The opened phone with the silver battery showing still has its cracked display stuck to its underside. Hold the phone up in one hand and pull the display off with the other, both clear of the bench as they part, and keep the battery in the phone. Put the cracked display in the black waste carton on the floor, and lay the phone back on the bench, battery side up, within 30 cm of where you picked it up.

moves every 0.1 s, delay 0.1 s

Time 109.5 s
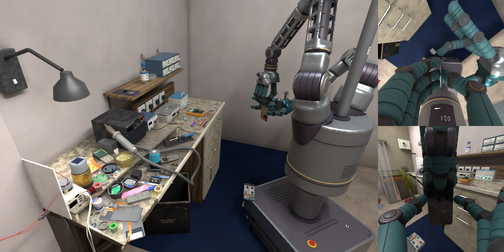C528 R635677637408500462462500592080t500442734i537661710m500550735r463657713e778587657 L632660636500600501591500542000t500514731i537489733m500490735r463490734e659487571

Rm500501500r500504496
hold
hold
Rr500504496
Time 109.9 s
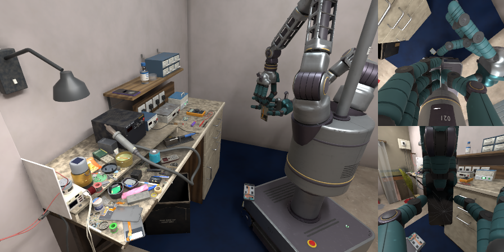C528 R635677637408500462462500592075t500446732i537661709m500550735r463661709e778587657 L632660636500600501591500542000t500514731i537489733m500490735r463490734e659487571

Rr500506495
hold
Rr500504496
Rr500500499
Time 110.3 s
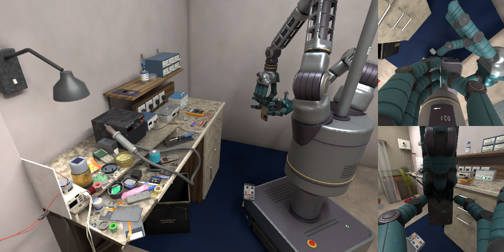C528 R635677637408500462462500592074t500447732i537661709m500550735r463662708e778587657 L632660636500600501591500542000t500514731i537489733m500490735r463490734e659487571

R503501502
R509501505
R516501507r500501500
R519501509
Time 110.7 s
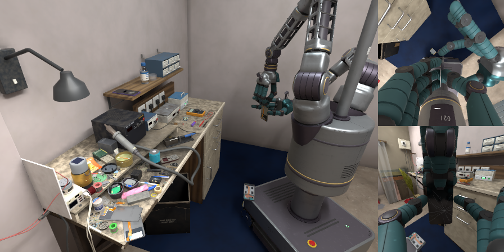C528 R637677638408500462462500592074t500447732i537661709m500550735r463663706e779587657 L632660636500600501591500542000t500514731i537489733m500490735r463490734e659487571

R526501511
R537501516
R546502521
R550502522
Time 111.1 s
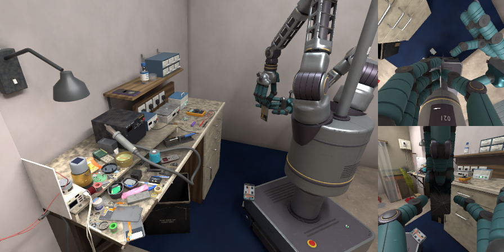C528 R646677641408500462462500592074t500447732i537661710m500550735r463665706e784583654 L632660636500600501591500542000t500514731i537489733m500490735r463490734e658487571

R545501520
R537501516
R522501510
R509502505
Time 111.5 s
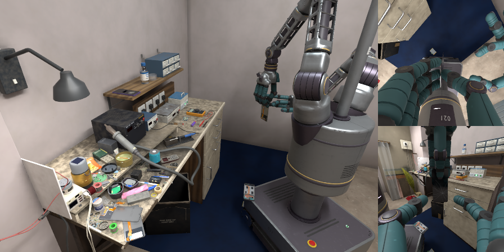C528 R667677650407500462462500593074t500447732i537661710m500550735r463664707e790580650 L632659636500600501591500542000t500514731i537489733m500490735r463490734e658487571

hold
R498501500
hold
hold
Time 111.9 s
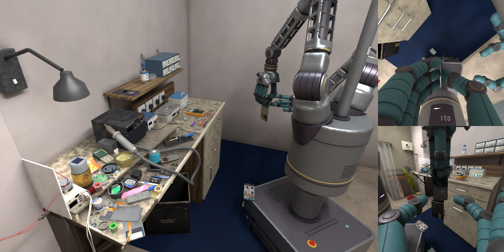C528 R670677652408500462462500592074t500447732i537661710m500550735r463664707e790580650 L632660636500600501591500542000t500514731i537489733m500490735r463490734e658487571

hold
hold
R498501501
Lt500484492m500513494
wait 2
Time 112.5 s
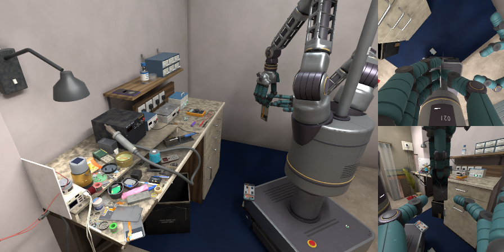C528 R670677652408500462462500592074t500447732i537661710m500550735r463664707e790580650 L632660636500600501591500542000t500514731i537489733m500490735r463490734e658487571

L497514499500503500500t500481492i500508497m500514494r500509496
L494530497500506499500t500479490i500509496m500515493r500510495
R498501500 L491546494500510498500i500510496
L489552494501511497500
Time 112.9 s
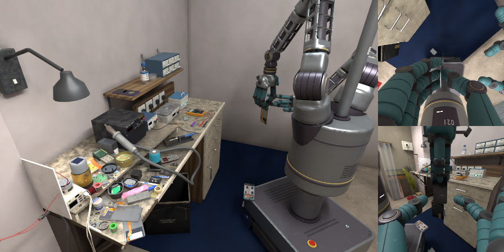C528 R670677652408500462462500592074t500447732i537661710m500550735r463664707e790580650 L631667635500600500593500536000t500514731i537489733m500490734r463490734e657489575

L489556493501512497500
L489556493501512497500
L490556493501512496500
L489556493501512496500
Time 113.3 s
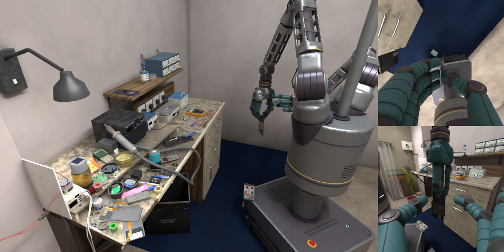C528 R669677652408500462462500592074t500447732i537661710m500550735r463664707e790580650 L628687633502600499598498522000t500514731i537490733m500490734r463490734e643500591

L489557493502512496500
L489557493502512496500
L489556493502512496500
L489556493501512497500
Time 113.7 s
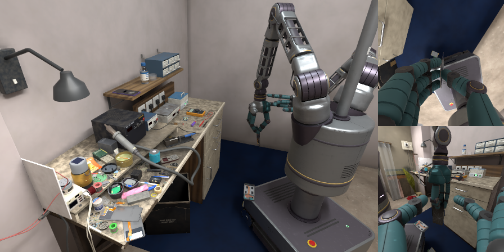C528 R669677652408500462462500592074t500447732i537661710m500550735r463664707e790580650 L623713629507600498600493502000t500514731i537490733m500490734r463490734e624516606

L490557493501511497500
L491557493502511497500
L492557492502511497500
L492557491502510497500
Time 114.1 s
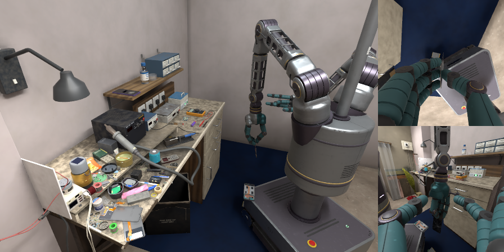C528 R669677652408500462462500592074t500447732i537661710m500550735r463664707e790580650 L620737626509599496598490485000t500514731i537490733m500490734r463490734e609537616

L493558491501508497500
L494557491501508498500
L495557491502507498500
L497557490502507499500
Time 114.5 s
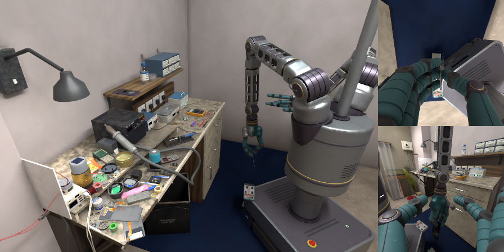C528 R669677652408500462462500592074t500447732i537661710m500550735r463664707e790580650 L618760623512599494595487472000t500514731i537490733m500490734r463490734e598561621

L496558489502506499500
L498557490502505499500
L498557489501504499500
L499557489501504499500
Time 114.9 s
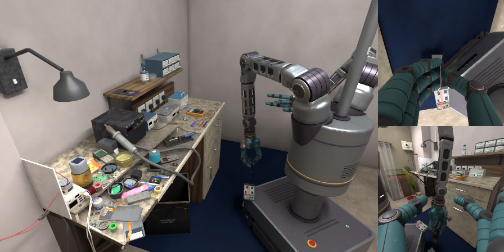C528 R669677652408500462462500592074t500447732i537661710m500550735r463664707e790580650 L617780619514599493593485465000t500514731i537490733m500490734r463490734e592584622

L499556489502504500500
L499554489502504500500
L499548490
L499542491502501501500i500510495m500516492r500509496
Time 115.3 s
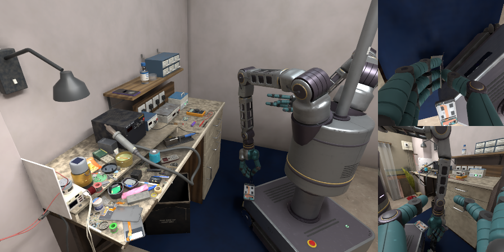C528 R669677652408500462462500592074t500447732i537661710m500550735r463664707e790580650 L617803614515599492590483459000t500514731i537490733m500490734r463490734e591607620

L500538492502501501500
L501538491
L501538491
L501537491
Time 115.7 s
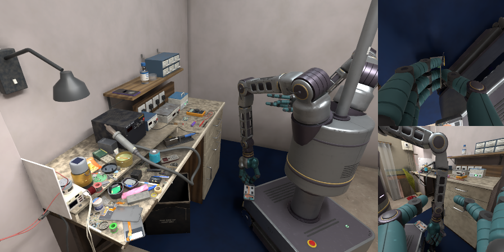C528 R669677652408500462462500592074t500447732i537661710m500550735r463664707e790580650 L617822610515599492589483458000t500514731i537490733m500490734r463490734e592624616

L501533493
L501527494
L500516496
hold
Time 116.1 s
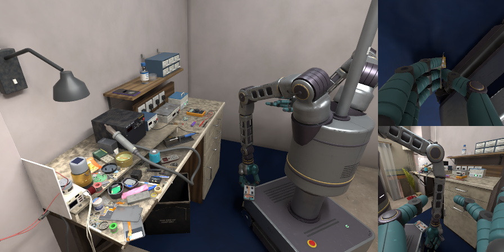C528 R669677652408500462462500592074t500447732i537661710m500550735r463664707e790580650 L618834607515599492589484458000t500514731i537490733m500490734r463490734e594638611

hold
hold
hold
hold
L500501500
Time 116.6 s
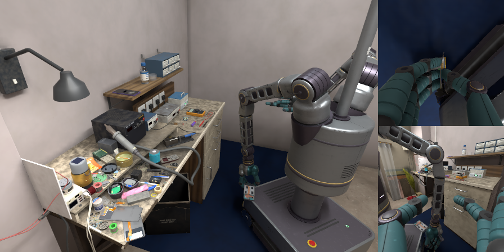C528 R669677652408500462462500592074t500447732i537661710m500550735r463664707e790580650 L618835607514599493589485458000t500514731i537490733m500490734r463490734e594639610

L501501500
hold
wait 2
L502504493500499499500
L505506487
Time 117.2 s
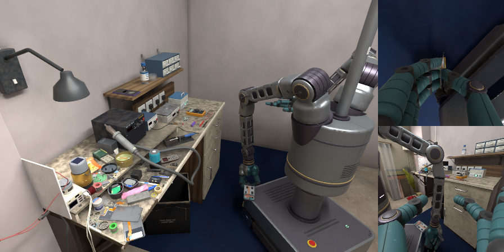C528 R669677652408500462462500592074t500447732i537661710m500550735r463664707e790580650 L618835607514599493589485458000t500514731i537490733m500490734r463490734e594639610

L507509483499499498500
L506509485
L503510490
L501510496
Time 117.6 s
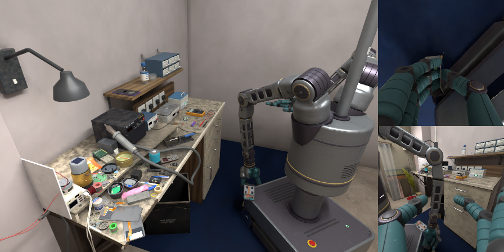C528 R669677652408500462462500592074t500447732i537661710m500550735r463664707e790580650 L620837602516599493590483459000t500514731i537490733m500490734r463490734e592642608

L496509501
L494508502500499501500
L492506503501499502500
L491505504501500502500
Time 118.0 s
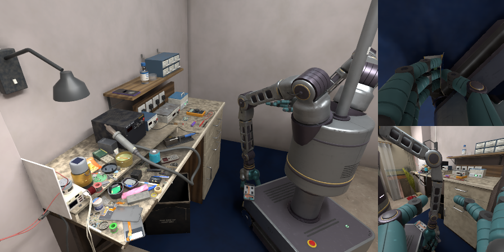C528 R669677652408500462462500592074t500447732i537661710m500550735r463664707e790580650 L620841601515599493590483460000t500514731i537490733m500490734r463490734e592645606

L490503505501500502500
L489503505501500502500
L488502505502500503500
L487501506502500503500t500480491m500517492
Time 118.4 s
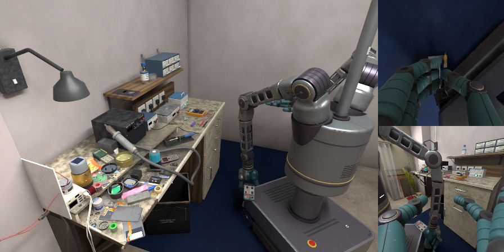C528 R669677652408500462462500592074t500447732i537661710m500550735r463664707e790580650 L616842602513599494590485460000t500514731i537490733m500490734r463490734e593646606

L486500507502500504500
L485500507502500504500
L485500506502500504500
L485500506502500504500
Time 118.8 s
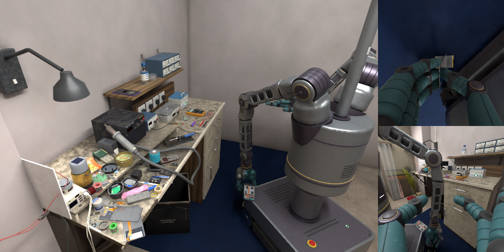C528 R669677652408500462462500592074t500447732i537661710m500550735r463664707e790580650 L610842605508600497591491459000t500514731i537489733m500490734r463490734e594645607

L486500507501500504500
L487500506501500504500
L491500504501500503500
hold
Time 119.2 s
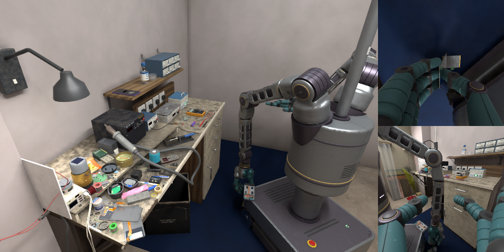C528 R669677652408500462462500592074t500447732i537661710m500550735r463664707e790580650 L605841608504600498591495459000t500514731i537489733m500490734r463490734e595644608

hold
hold
hold
hold
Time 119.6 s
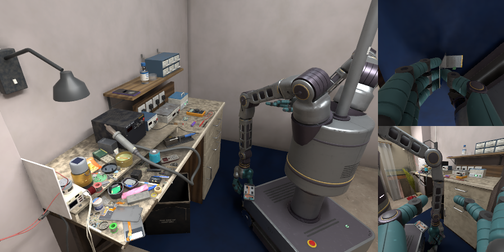C528 R669677652408500462462500592074t500447732i537661710m500550735r463664707e790580650 L603841608502600499591497459000t500514731i537489733m500490734r463490734e596643609

L501502499
hold
hold
L500502500
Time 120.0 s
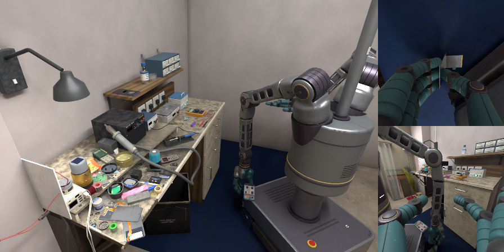C528 R669677652408500462462500592074t500447732i537661710m500550735r463664707e790580650 L603841608502600499591498459000t500514731i537489733m500490734r463490734e596643609

hold
L500501500
L504497498
L509494496
L517494493499501497500
L522498490498501495500
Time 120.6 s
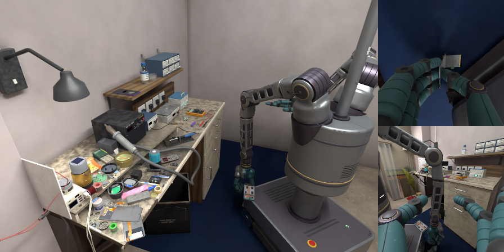C528 R669677652408500462462500592074t500447732i537661710m500550735r463664707e790580650 L605840607502600499591498459000t500514731i537489733m500490734r463490734e596642610

L525501488497500493500
L527502488497500492500
L525502490497500493500
L520503491497500494500
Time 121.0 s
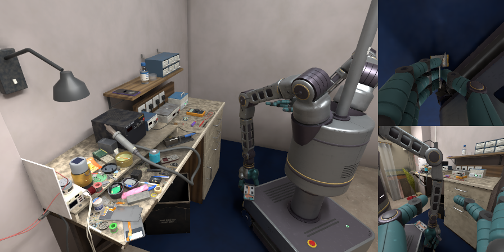C528 R669677652408500462462500592074t500447732i537661710m500550735r463664707e790580650 L617839602511599495590488459000t500514731i537489733m500490734r463490734e594642608

L512506495
L504509498
L501510499
L500509499500500499500
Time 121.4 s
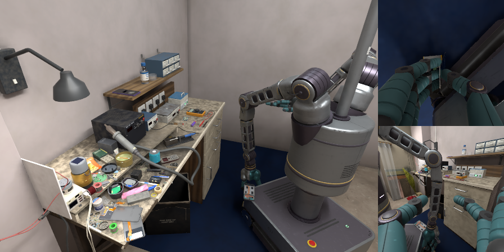C528 R669677652408500462462500592074t500447732i537661710m500550735r463664707e790580650 L621841600515599493590484459000t500514731i537489733m500490734r463490734e594645607

hold
L499502500
Lt500481492i500511495m500518491r500509497
hold
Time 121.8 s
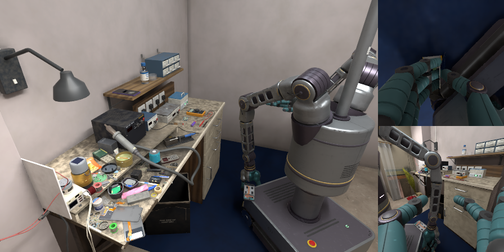C528 R669677652408500462462500592074t500447732i537661710m500550735r463664707e790580650 L621843600516599493590483459000t500514731i537489733m500490734r463490734e594647605

hold
L497502501
L494503503501500501500
L492504503501499502500
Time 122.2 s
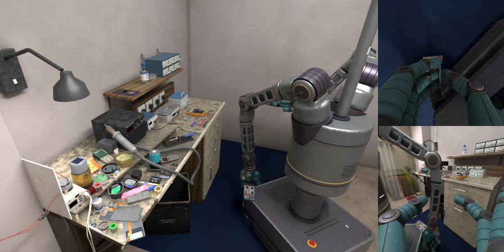C528 R669677652408500462462500592074t500447732i537661710m500550735r463664707e790580650 L621843600515599493590483459000t500514731i537490733m500490734r463490734e594647605

L493504503501499502500
L492503504501500502500
L490502505501500503500
L489501505502500504500
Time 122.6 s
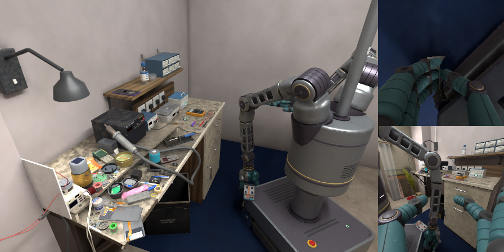C528 R669677652408500462462500592074t500447732i537661710m500550735r463664707e790580650 L618844602513599494590485460000t500514731i537490733m500490734r463489734e594648605

L489500505502500504500
L489500504502500504500
L488500505502500504500
L488501505501500504500
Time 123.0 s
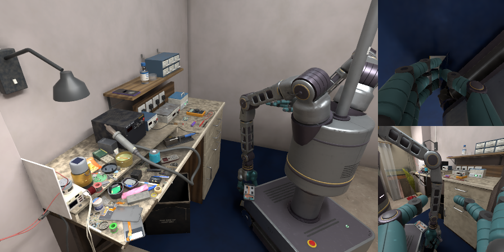C528 R669677652408500462462500592074t500447732i537661710m500550735r463664707e790580650 L613844604508600497591491460000t500514731i537490733m500490734r463489735e595647606

L487500506501500504500
L487500506502500504500
L488500505502501504500
L493501503
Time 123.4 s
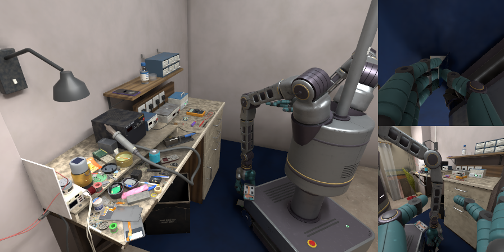C528 R669677652408500462462500592074t500447732i537661710m500550735r463664707e790580650 L607843606503600499591496460000t500514731i537490733m500490734r463489735e597646608

L497501502
hold
hold
Lr500511495
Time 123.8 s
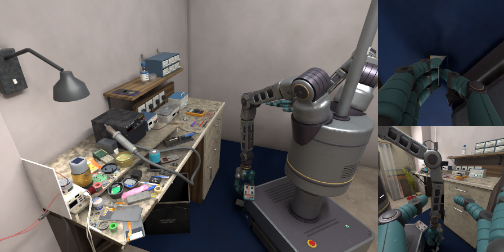C528 R669677652408500462462500592074t500447732i537661710m500550735r463664707e790580650 L606843607502600499591498459000t500514731i537490733m500490734r463489735e598645608

L499502501
L491502504
L483502507500499501500
L479502509500496501500
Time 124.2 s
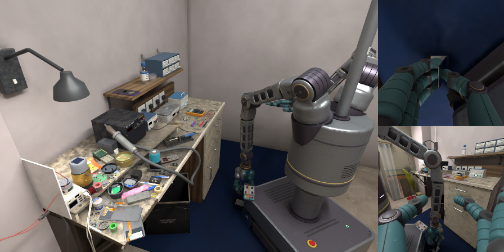C528 R669677652408500462462500592074t500447732i537661710m500550735r463664707e790580650 L604843608502600499591498459000t500514731i537490733m500490734r463489734e598646608

L481501508501493501500
L484501506501491501500
L487501505501491501500
L488502505501491501500
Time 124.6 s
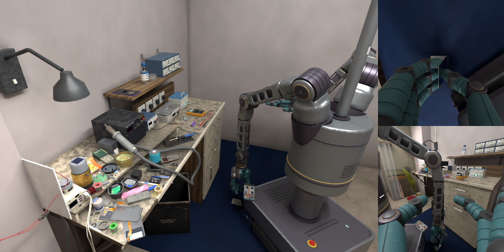C528 R669677652408500462462500592074t500447732i537661710m500550735r463664707e790580650 L597843611502600499595498468000t500514731i537490733m500490734r463489734e594646607

L488501504501491501500
L489501502500491500500
L488501502500491500500
L488502503500491500500
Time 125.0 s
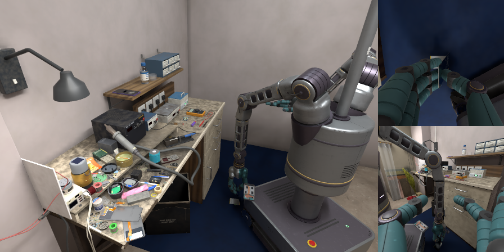C528 R669677652408500462462500592074t500447732i537661710m500550735r463664707e790580650 L592843612502600499598498481000t500514731i537490733m500490734r463489734e592646605

L488502502501491501500
L489501502501491501500
L489501500500491501500
L488502501500490500500
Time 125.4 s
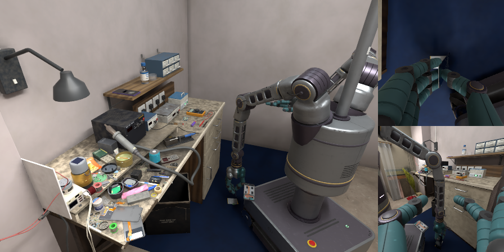C528 R669677652408500462462500592074t500447732i537661710m500550735r463664707e790580650 L588843613501600500600499494000t500514731i537490733m500490734r463489734e589646604

L488502500500491500500
L488502500500491500500
L488501500500491501500
L488501499501491501500
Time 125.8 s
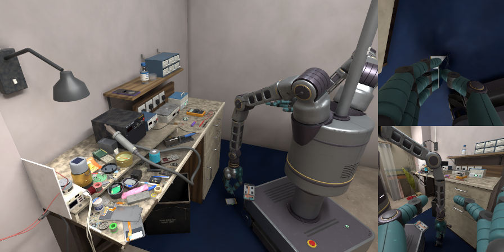C528 R669677652408500462462500592074t500447732i537661710m500550735r463664707e790580650 L583843613502600499600498508000t500514731i537489733m500490734r463489734e586646602

L488501499501491501500
L488502499500491501500
L488502499500491501500
L487501498500491501500
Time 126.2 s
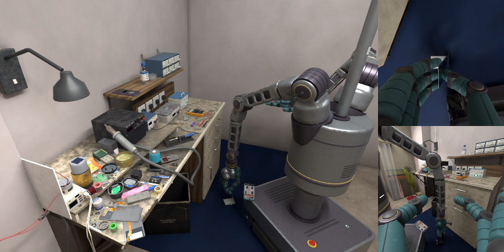C528 R669677652408500462462500592074t500447732i537661710m500550735r463664707e790580650 L579843613502600500598498519000t500514731i537489733m500490734r463489734e584647601

L487501497500491501500
L488501497500491500500t500482493m500519491
L489502496500491500500
L488502496500491501500
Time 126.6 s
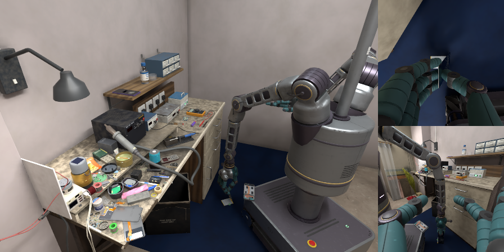C528 R669677652408500462462500592074t500447732i537661710m500550735r463664707e790580650 L573843612502600500594498534000t500514731i537490733m500490734r463490734e581647599

L489502496500491501500
L489501496500491501500
L489501495500491501500
L489502495500491501500
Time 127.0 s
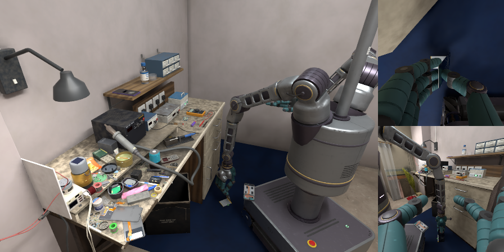C528 R669677652408500462462500592074t500447732i537661710m500550735r463664707e790580650 L569843610502600500589498546000t500514731i537489733m500490734r463489734e578647597

L490502494500491501500
L490501494500491501500
L490501494500491501500
L490502494500491500500
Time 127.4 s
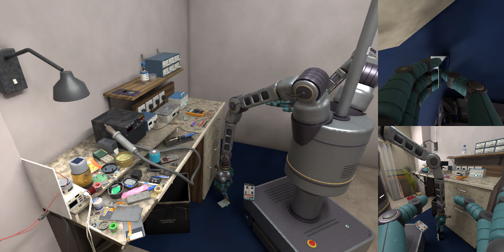C528 R669677652408500462462500592074t500447732i537661710m500550735r463664707e790580650 L565843607501600501582499557000t500514731i537489733m500490734r463489734e575647595

L490502493500490500500
L490501492500490501500
L490501492500491501500
L491502492500491501500
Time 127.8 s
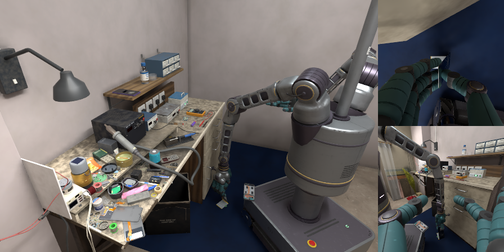C528 R669677652408500462462500592074t500447732i537661710m500550735r463664707e790580650 L561843605501600501573498568000t500514731i537489733m500490734r463490734e572647592

L491502492500491500500
L492502492500491500500
L492501491500491500500
L493502490499491500500
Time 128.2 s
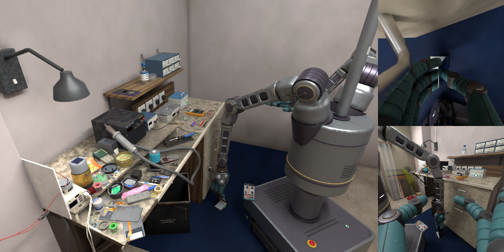C528 R669677652408500462462500592074t500447732i537661710m500550735r463664707e790580650 L557843601501600501564498577000t500514731i537489733m500490734r463489734e568647589

L493501491499491501500
L491501491500491501500
L489501489501490499500t500477489i500509496m500513495r500511495
R500500500 L488501487503489498500
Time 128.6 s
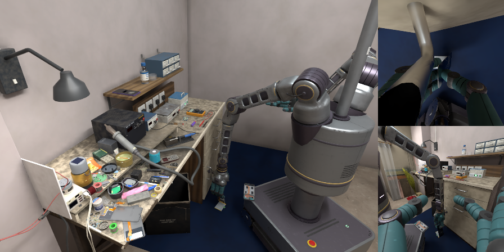C528 R670677652408500462462500592074t500447732i537661710m500550735r463664707e790580650 L556843599498600498556503583000t500514731i537489733m500490734r463489734e571647592

Re498498501 L489501487505488496500
R499501499 L490501486507490494500
R498501500 L496502500500501501500
L499501501500500500500e500499501
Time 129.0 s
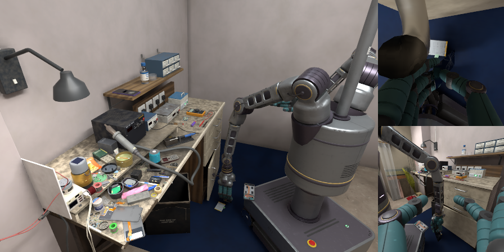C528 R670677652408500462462501592074t500447732i537661710m500550735r463664707e790579650 L571847596505600492544505590000t500510729i537485735m500486736r463486735e584651598

L484494508
hold
L467498529517486499500
R499501501 L476498518t500486494i500515494m500519492
